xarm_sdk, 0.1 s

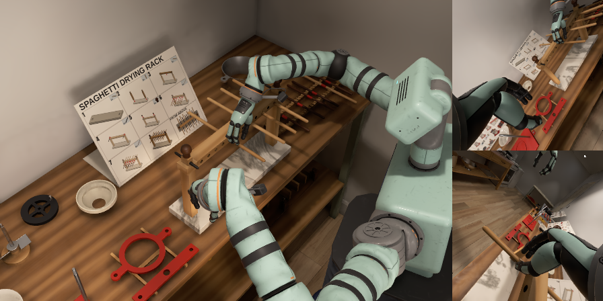R 520 -16 262, -1 11 -99, 25 96 10, 17, tips 13 24 105, 17 54 105, 3 54 106. L 440 331 386, 0 0 -100, -87 50 0, 35, tips 12 -16 105, 18 -63 105, 4 -63 105. Base. Camera 115 905 1250, 30 -63 -72, -90 -44 1
right.set_servo_cartesian([520.5, -15.6, 261.9, 174.2, -2.3, 165.5])
right.set_gripper_position(184)
right.move_thumb(12.8, 24.4, 104.8)
right.move_index(17.5, 54.4, 105.4)
right.move_middle(3.5, 54.4, 105.7)
left.set_servo_cartesian([440.1, 331.3, 385.9, 180.0, -0.2, -119.9])
left.set_gripper_position(365)
left.move_thumb(12.2, -15.6, 104.7)
left.move_index(17.8, -62.7, 105.3)
left.move_middle(3.5, -62.9, 105.2)
base.move(0.0, 0.0, 0.0)

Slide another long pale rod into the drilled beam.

right.set_servo_cartesian([515.1, -32.1, 282.4, 174.3, -2.4, 160.5])
right.move_thumb(13.1, 24.5, 104.8)
right.move_index(17.5, 54.2, 105.4)
right.move_middle(3.9, 54.3, 105.8)
left.set_servo_cartesian([440.0, 331.6, 385.8, 180.0, -0.3, -119.9])
left.set_gripper_position(363)
left.move_thumb(12.4, -14.8, 104.4)
left.move_index(18.3, -63.4, 105.7)
left.move_middle(2.9, -63.0, 105.8)
base.move(0.0, -0.1, 0.0)
